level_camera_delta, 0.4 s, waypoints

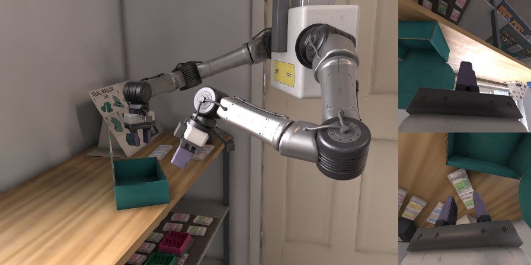R -213 366 1281, 0 100 0, -81 0 -59, 35. L -58 322 926, -50 87 -3, 5 0 -100, 0. Base. Camera 483, -1 26 97, 100 2 0

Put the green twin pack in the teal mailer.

R479532539500475500531 L501501499500500500501
